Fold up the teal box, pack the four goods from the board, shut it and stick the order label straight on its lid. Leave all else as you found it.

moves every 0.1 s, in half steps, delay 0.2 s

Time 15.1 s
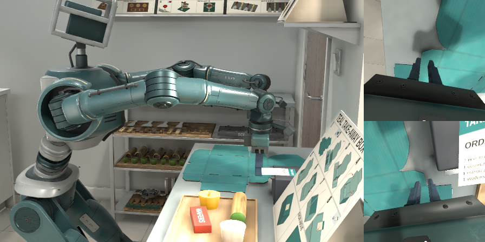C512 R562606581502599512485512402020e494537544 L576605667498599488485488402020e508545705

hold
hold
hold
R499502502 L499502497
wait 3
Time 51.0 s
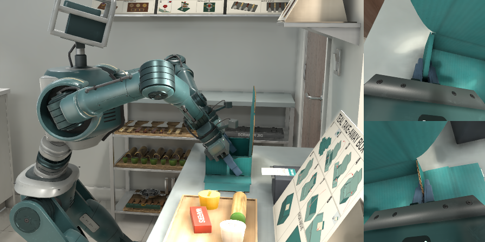C512 R550613600560580495490501400003e491532542 L553610656563577493488501401010e499542727

R502504496 L500514500
L501510498
hold
hold
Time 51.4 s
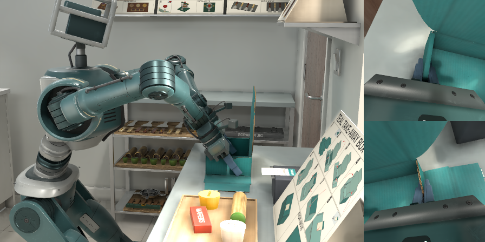C512 R550613600560580495490501400003e491532542 L553610656562578493488500401009e499542728

R501502498498500499527 L500508500
R499500497 L500506500
R499498497
R496492500499500502500 L500504500
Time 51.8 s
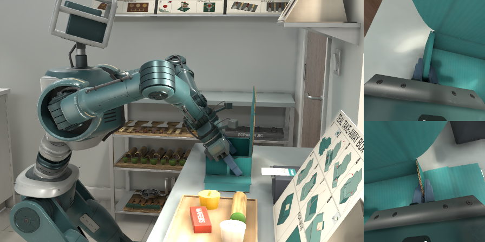C512 R551613600560580495490501400004e491532542 L553610656562578493488501401009e499542727

R479466503501502512500
R457438505503502521500
R447426507503502529500
R450434497503504529500
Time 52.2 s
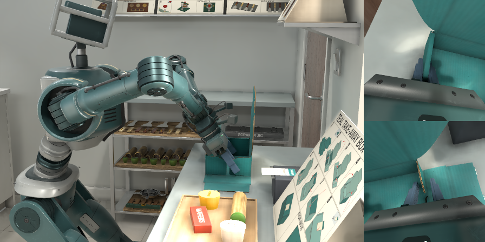C512 R547607600555583494489500401030e490529541 L553610656562578493488501401009e499542728

R467458459503502529500e464482461
R484488420503500529500
R493500400504500527500
R494506398503500526500
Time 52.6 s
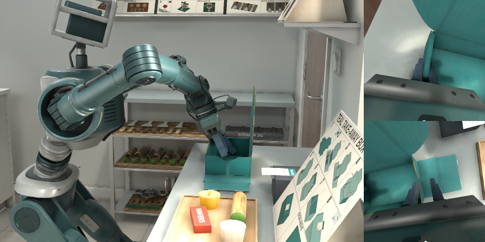C512 R538595594537593496488500401030e482522536 L553610656562578492488500401009e499542728

R493514400503500526500
R492528406502500528500
R493544420503500526500e489528477
R494554436503500521500e498528486
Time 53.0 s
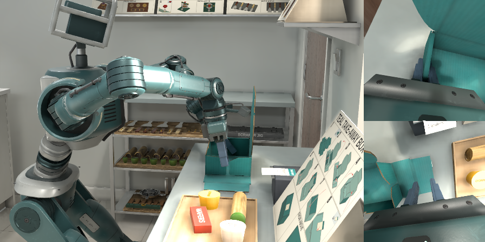C512 R537597571518598498488500401030e474528522 L553610656562578493488500401009e499542728

R496552451502500519500e504524493
R496542464500500513500
R498524481499500506500
hold
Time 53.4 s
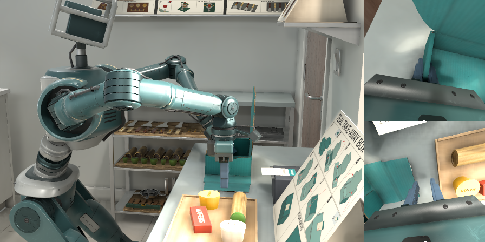C512 R536608558502600500488500401030e473534518 L553610656562578493488501401009e499542728

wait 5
R502500501
hold
hold
hold
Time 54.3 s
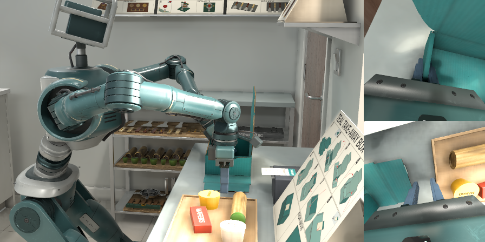C512 R536610557500600500488500401030e473536518 L553610656562578493488500401009e499542728

R503508504 L500504500494500504500
R505514507 L501504503489500504500
R507516508 L501504503488500505500
R507514508 L501504503489500504500
R506498514
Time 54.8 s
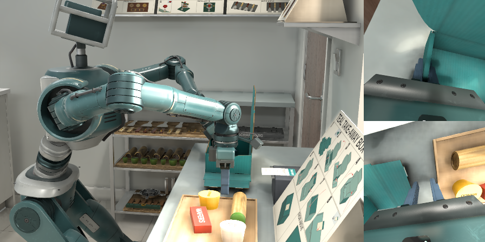C512 R536611558500600500488500401030e474536519 L553610656562578489488496401009e498543730

R503478520 L500504500
R501470516
R500472509
R501472512
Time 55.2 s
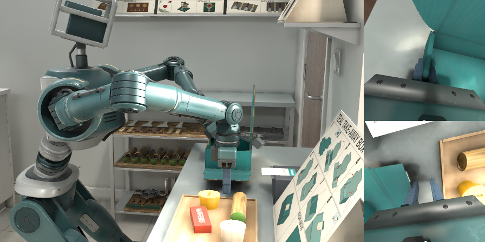C512 R537610561500600500488500401029e476536521 L553610656561578486488492401009e497543732

R503474515
R504482522 L501504498504498502500
R504490527 L500504496508500502500
R503494529 L500504496508500502500
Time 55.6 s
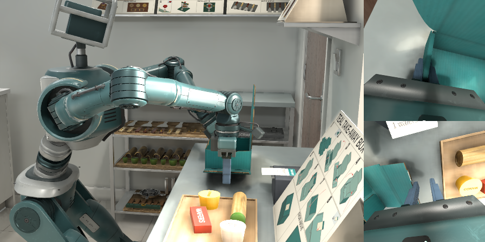C512 R538604563500600500488500401029e476533521 L553610656561578486488492401009e497543732

R503496533504500500510 L500504496506500501500
R506488546516500499500e505496507 L500504496504500502500
R507480553530500498517
R507482548543498495500
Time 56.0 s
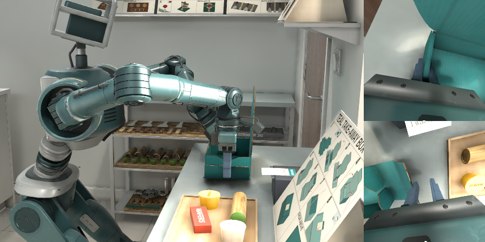C512 R538602568500600501488501401033e478532524 L553610656562578493488500401009e499542728

R504488540553498493512
R507496539557498489500
R510502541556498483504
R512508547553496480500
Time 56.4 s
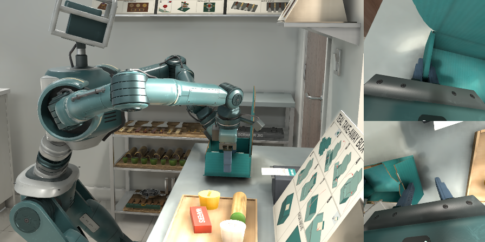C512 R539598579504595531489531406058e475537519 L553610656562578493488501401009e499542728

R516510553550496476491e480552477
R519504555530496472500e496526494
R521496556507498468482
R520492553481504470500
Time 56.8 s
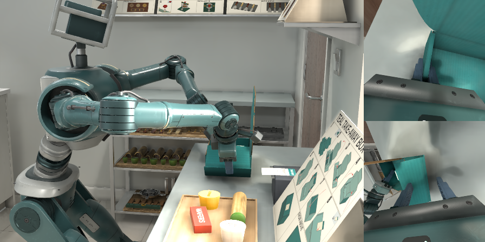C512 R542599589515574566498567426059e470549513 L553610656562578493488501401009e499542728

R518490545462512474493
R514494534452518476500
R511496519450520479500
R507502508450524484500
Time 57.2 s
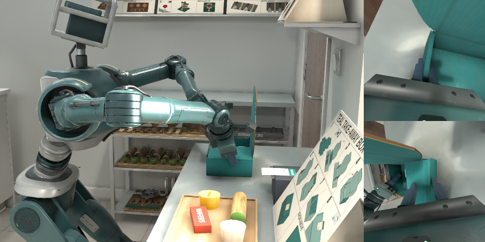C512 R546597600533575558510558419039e474542517 L553610656562578494489501401009e499542728

R505508503449526485500
R503518499452528484500
R504528497457528483500e543476587
R503546499471520486500e544516558
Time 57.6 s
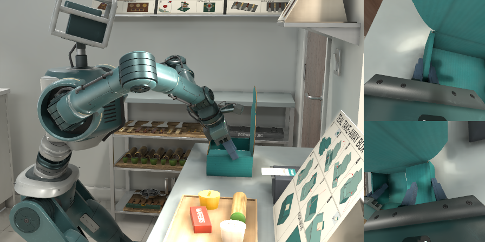C512 R547598603550584520502522403038e481524533 L554610656562578494489501401009e499542727

R504556497486510488500
R501540489
R499514484498502499462
R498504481
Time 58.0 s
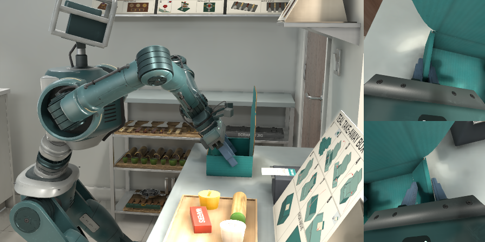C512 R547606603561579493488500401038e490524546 L553610656562578493489501401009e499542727

R500502482e496514478
R501504485499500502500
hold
hold
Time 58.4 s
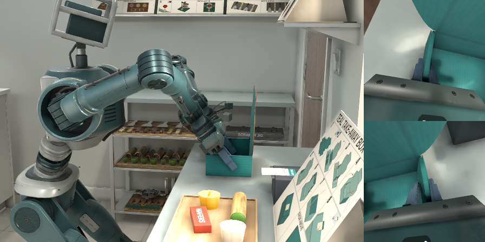C512 R547607601562578494489501401022e490526544 L553610655562578492488500401009e500542727

hold
hold
R502516496
R502530496
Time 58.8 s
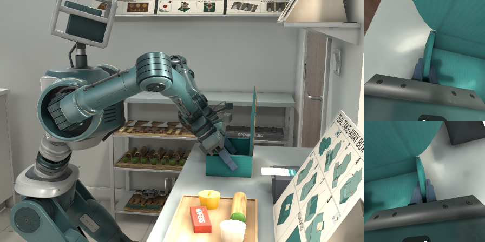C512 R547608600562578494489501401009e489527542 L553610655562579493488501401009e500542727

R502544496
R502552496e517538502
R502548496e515534501
R502536496e511526501
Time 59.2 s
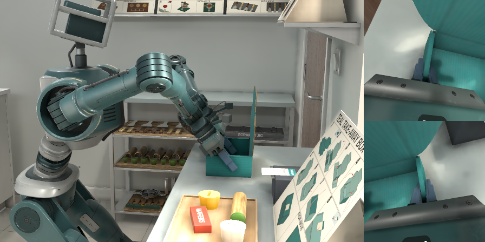C512 R547609600562578493489500401010e490528543 L553610655562579493488501401009e500542727

R502522496e506520496
R500510496e502514492
R502508496
hold
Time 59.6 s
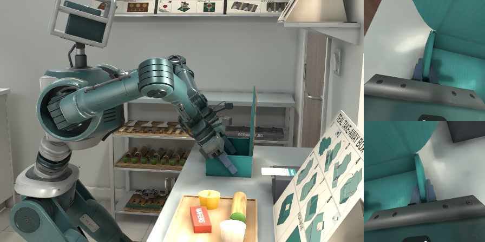C512 R547611600562578493489500401009e491531542 L553610655562579493488501401009e500542727

hold
L500502500500500500500
hold
hold
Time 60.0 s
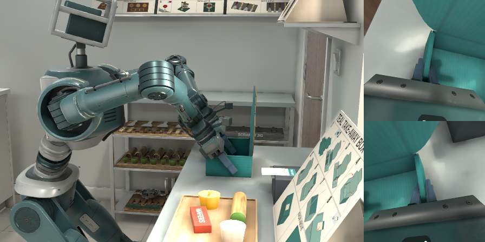C512 R547611600562578493489500401009e491532541 L553610655562579493488501401009e500542727

hold
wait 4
R500504496499502502519 L500502500500502500519
L500502500499502502500
R499500497 L500500500
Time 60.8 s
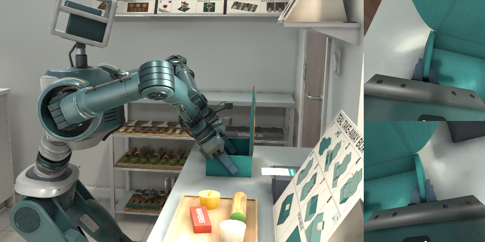C512 R547611600562578493489500401009e491531541 L553610655562579494489501401009e500542727

R498492499501502503500 L499490502
R491468500502502514500 L487456503500500504500
R486442502503500524500 L474422507500500509500
R483430503503500529500 L469408518501502512500
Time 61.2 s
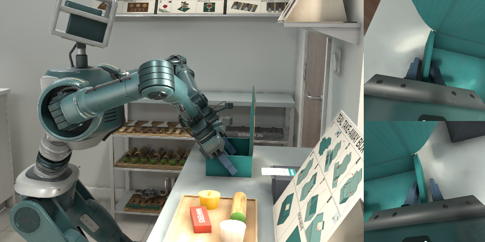C512 R547610599561579493488500401028e490531541 L553610656561579493488500401028e499541728

R483434494505504530530 L471414530503500513500
R483448458511526523500 L473420545503500513500
R483462415515552514500 L473424553501500512500
R481470396517562511500e452494444 L473426558501500512500e450478542
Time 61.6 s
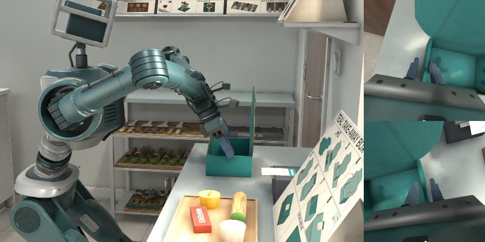C512 R544596599544590494487500401032e486524538 L547592660554584493488500401028e493532733

R483476393516564513500 L473428558503500513500
R488482391516566513500 L474428561503500513500
R494492389514564512500 L474428561503500513500
R499500392514562512500 L475428559503500513500
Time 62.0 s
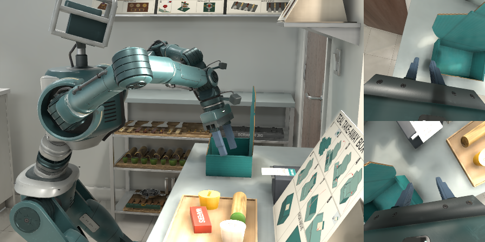C512 R540589578530595489446508416058e476523527 L541575672546588494488500401028e482528743

R503506389516564513500e473520469 L476432555504500511500
R505514388514564512500e479518476 L485460533
R507514389514564512500e483520480 L496488512501498503500
R508514396515560510500e492532480 L502500501
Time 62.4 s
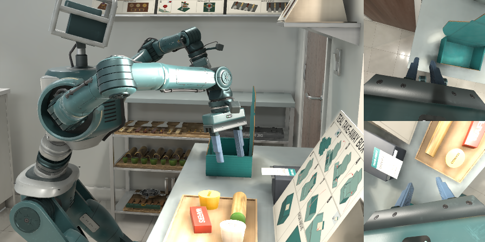C512 R540588554515598490412509453058e468528518 L535559685538592495487500401028e474526749

R506512404513554509500e497534483 L501502498500500500500
R503510419509544509500
R503508437508536506500
R503504468504520502500
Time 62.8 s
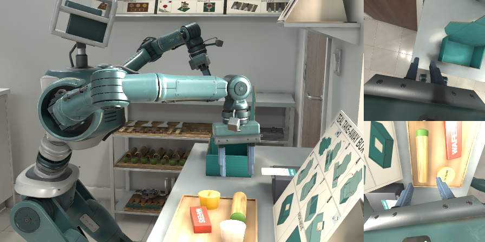C512 R541591530504600497400504498058e466534513 L534557686537593495488500401028e473526749

hold
hold
R502500501500500500500
hold
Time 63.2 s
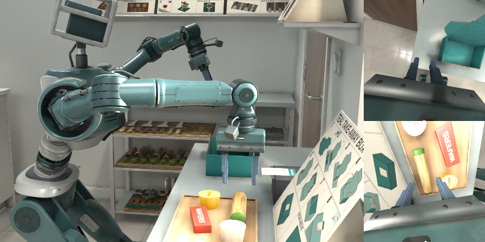C512 R542592521500600500401500516058e466536513 L534557686537593495488500401028e473526749

R500500500
R500504500500500500497
R499530497
R500558496500500500497
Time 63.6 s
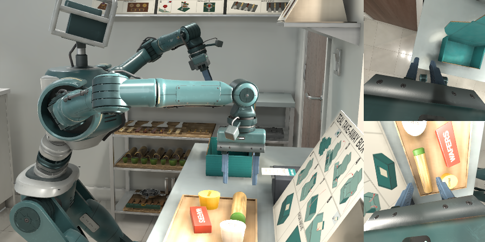C512 R542592521500600500401500516058e467536513 L534557686537593495488500401028e473526749

R500568496500500500497
R499562497500500500497
R498550499500500500497
R500538500500500500496
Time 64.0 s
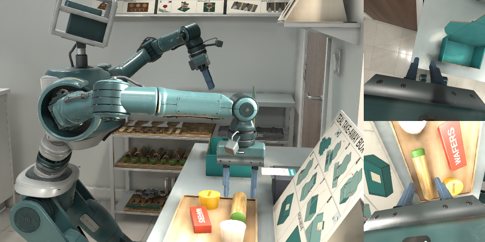C512 R542600521500600500401500516052e467540512 L534557686537593495488500401028e473526749

R502520501
R500506500
R500500500
R500500500500500500497
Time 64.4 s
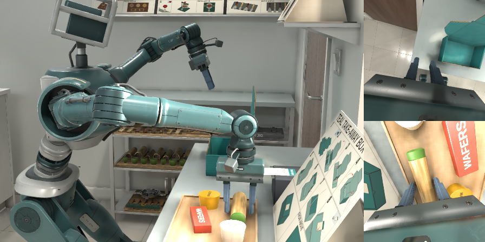C512 R542611521500600500401500516047e468543512 L534557686537593495488500401028e473526749

hold
R500500500500500500497
hold
R500500500500500500497
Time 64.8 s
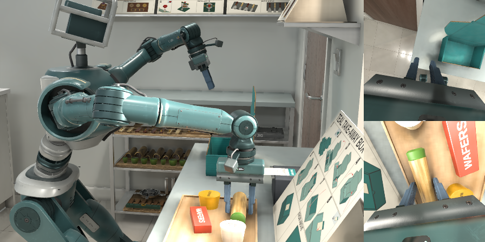C512 R542611521500600500401500516044e468543512 L534557686537593495488500401028e473526749

hold
R500500500500500500497
hold
R500500500500500500497
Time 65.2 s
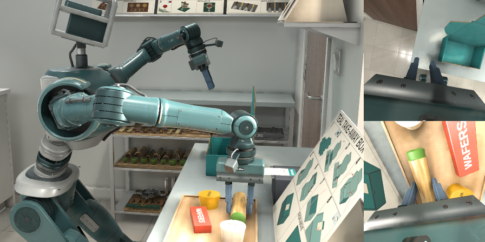C512 R542611521500600500401500516038e468543512 L534557686537593495488500401028e473526749

hold
R500500500500500500497
hold
R500500500500500500497
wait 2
R500470500
R500440504e495474504
R498418521499500497500e493464505
R494416546e490464506
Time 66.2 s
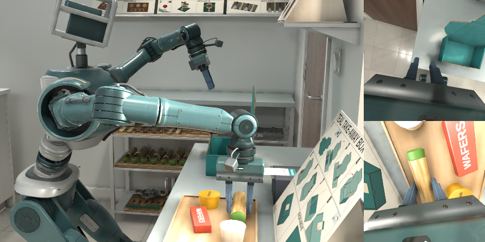C512 R542608521500600500401500516036e467542512 L534558686537593495488500401028e473526749

R492438581499498493500e495470506
R490470612498498490500e500476509
R489486622498498490500e511478514
R489488627498498490500e520474523
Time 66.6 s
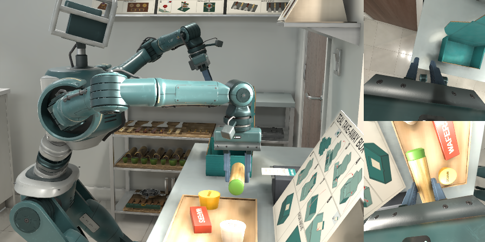C512 R541592531503600500401503515036e466535513 L534557686537593495488500401028e473526749

R490490625498500490500
R493490624499500488500
R502492624499498488500
R511496624498498490500
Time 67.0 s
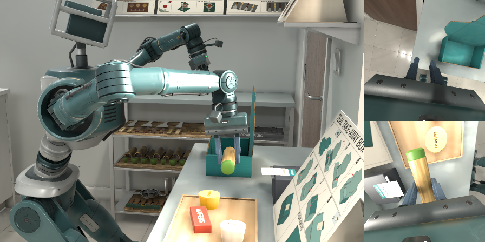C512 R538590559511599498402511514036e470529518 L534558686537593495488500401028e473526749

R521500623500500491500e554474575
R528502622501500489500e555476586
R531502619499498488500
R533504620499498488500 L500500500
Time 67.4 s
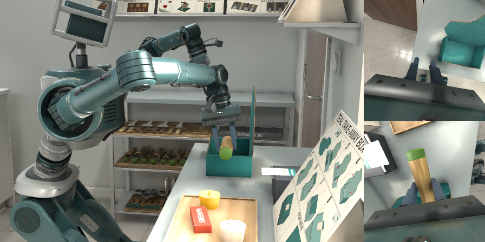C512 R540589587519598497403519513036e481524532 L534557686537593495488500401028e473526749

R532504613498498490500
R529504602498498490500
R524502584500500491500
R518502565501500494500
